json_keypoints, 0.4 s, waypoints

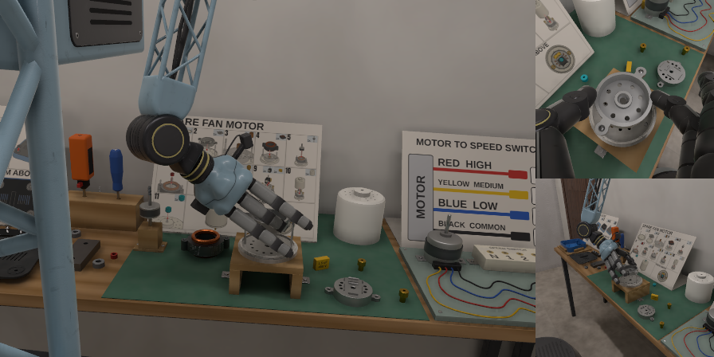R 558 -227 926, 45 -65 -61, -83 -56 -1, 68, tips 0 -48 176, 30 99 175, 0 43 178, -30 101 174. Base. Camera -286 -278 1285, 95 6 -32, 9 -99 6
{"arm": {"points": [504.6, -149.3, 999.9, 594.9, -202.8, 926.8, 522.0, -252.2, 926.1], "thumb": [0.0, -48.4, 175.8], "index": [30.3, 99.2, 175.0], "middle": [0.0, 43.0, 177.9], "ring": [-30.3, 100.9, 174.0]}, "base": [0.0, 0.0, 0.000]}

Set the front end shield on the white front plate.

{"arm": {"points": [504.2, -148.7, 993.5, 588.5, -206.2, 920.4, 527.6, -247.5, 919.7], "thumb": [0.0, -27.1, 172.1], "index": [30.3, 99.1, 175.1], "middle": [0.0, 11.1, 169.9], "ring": [-30.3, 100.6, 174.2]}}
